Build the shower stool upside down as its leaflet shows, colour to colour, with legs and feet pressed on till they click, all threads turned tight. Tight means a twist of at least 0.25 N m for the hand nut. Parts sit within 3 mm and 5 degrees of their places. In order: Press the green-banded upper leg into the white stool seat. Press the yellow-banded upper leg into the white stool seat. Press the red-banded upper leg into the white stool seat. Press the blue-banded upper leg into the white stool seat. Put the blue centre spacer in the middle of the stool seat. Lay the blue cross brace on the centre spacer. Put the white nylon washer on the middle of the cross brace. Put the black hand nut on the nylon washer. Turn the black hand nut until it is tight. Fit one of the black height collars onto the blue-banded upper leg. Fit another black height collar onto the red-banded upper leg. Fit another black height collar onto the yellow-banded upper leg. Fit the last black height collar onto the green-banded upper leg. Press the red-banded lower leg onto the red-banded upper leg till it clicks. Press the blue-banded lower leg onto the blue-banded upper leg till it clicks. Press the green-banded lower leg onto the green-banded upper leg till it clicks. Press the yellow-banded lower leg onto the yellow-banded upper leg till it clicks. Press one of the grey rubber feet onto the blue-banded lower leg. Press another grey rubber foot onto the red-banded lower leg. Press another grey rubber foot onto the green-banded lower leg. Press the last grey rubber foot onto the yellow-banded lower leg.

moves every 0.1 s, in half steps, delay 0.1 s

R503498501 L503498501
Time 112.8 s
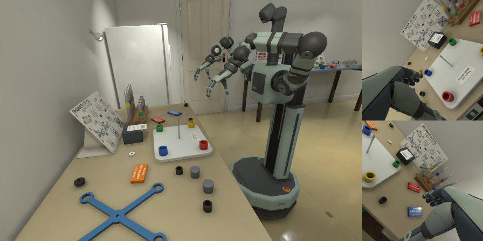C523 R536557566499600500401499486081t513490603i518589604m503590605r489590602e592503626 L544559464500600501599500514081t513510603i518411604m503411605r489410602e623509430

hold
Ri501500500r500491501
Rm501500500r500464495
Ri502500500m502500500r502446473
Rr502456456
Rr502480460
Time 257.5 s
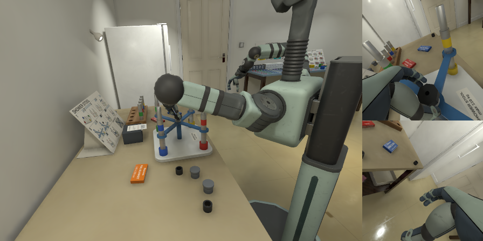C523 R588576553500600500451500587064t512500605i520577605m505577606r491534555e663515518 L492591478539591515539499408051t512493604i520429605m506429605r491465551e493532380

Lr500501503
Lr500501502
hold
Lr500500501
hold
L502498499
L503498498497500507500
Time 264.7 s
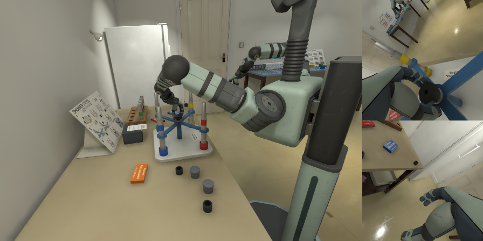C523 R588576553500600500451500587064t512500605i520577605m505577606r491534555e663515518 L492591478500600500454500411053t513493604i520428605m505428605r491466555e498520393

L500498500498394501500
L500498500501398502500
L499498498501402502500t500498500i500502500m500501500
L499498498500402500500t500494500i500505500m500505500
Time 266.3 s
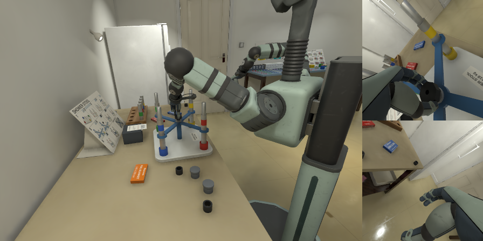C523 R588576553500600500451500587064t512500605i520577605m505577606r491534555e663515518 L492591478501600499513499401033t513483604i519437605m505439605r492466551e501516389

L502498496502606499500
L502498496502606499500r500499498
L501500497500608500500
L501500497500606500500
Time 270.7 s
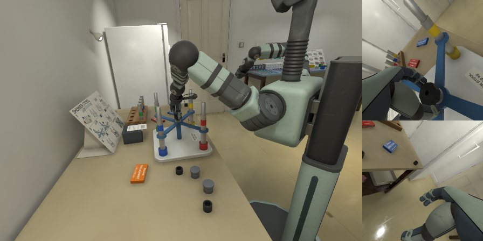C523 R588576553500600500451500587064t512500605i520577605m505577606r491534555e663515518 L492591478501600500536499407045t513489604i520431606m506432606r492466556e505510392

Lt500498500i500505500m500506500
Lt500502499m500500499
L501500497500524500500t501491498i500504499m499505498r500500499
L502500499500562500500t502482496i499507498m499508497r500500497
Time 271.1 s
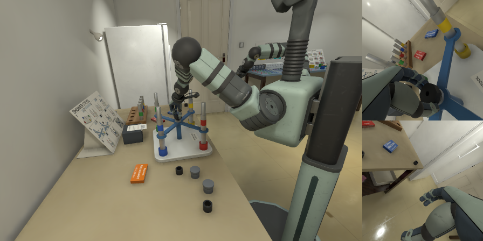C523 R588577553500600500451500587064t512500605i520577605m505577606r491534555e663515518 L492591478501600500547499412036t512487605i520438606m506439606r492466556e507509395

L502500499500590500500t502477495i499510498m500511497
L501498497502604499500i499510498m500510497
L501498497502606499500t501479495r500500498
L502498499502606499500i499511497r500500498
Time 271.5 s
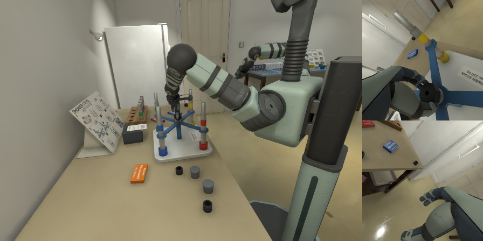C523 R588576553500600500451500587064t512500605i520577605m505577606r491534555e663515518 L492592478501600499493499400033t513484604i520439605m505439605r492466553e502514391

L502498499500608500500r500500498
L501498497500606500500
L501498497500606500500t500481495r500500498
L501498497502606499500
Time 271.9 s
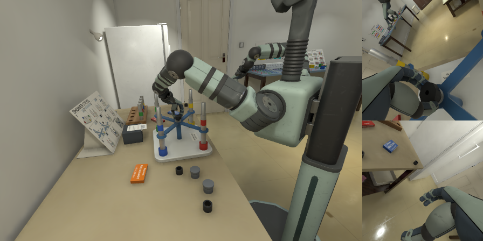C523 R588577553500600500451500587064t512500605i520577605m505577606r491534555e663515518 L492592478500600499426499433032t513484604i521438605m505439605r492466551e502518403

L501498497502606499500
L501498497500606500500m500511496r500499498
L501498497500606500500
L501500497500604500500
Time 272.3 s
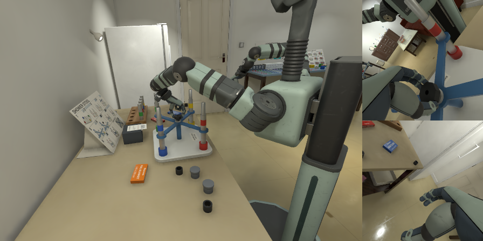C523 R588577553500600500451500587064t512500605i520577605m505577606r491534555e663515518 L492592478500600500400500503032t513483604i521438605m505439606r492466549e505524422

L501500497501606502500
L501498497501606502500t499482496i498513497m500512496r500499499
L501498497500606500500
L499498498500606500500
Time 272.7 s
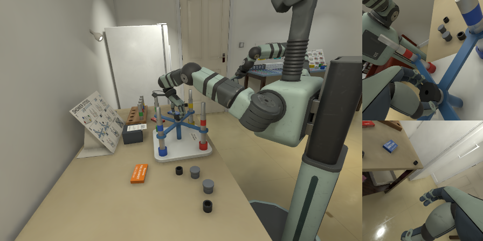C523 R588577553500600500451500587064t512500605i520577605m505577606r491534555e663515518 L492592478499600501429499571032t512483604i520438605m505439605r492465547e513530435

L501498497501606502500
L503498498501598502500t501486497i499509498m500509497
L503498498500564500500t501495499i500503499m500503499
Lt501500500i500499500m500499500
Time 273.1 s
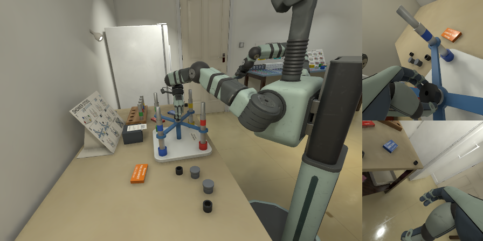C523 R588577553500600500451500587064t512500605i520577605m505577606r491534555e663515518 L492592478499600501496499600033t511484604i520438605m505439605r491464547e522530443

Lt499500500
L502500496t499501500i500499500m500499500
Lt499501500
Lt500503500i500497500m500497500
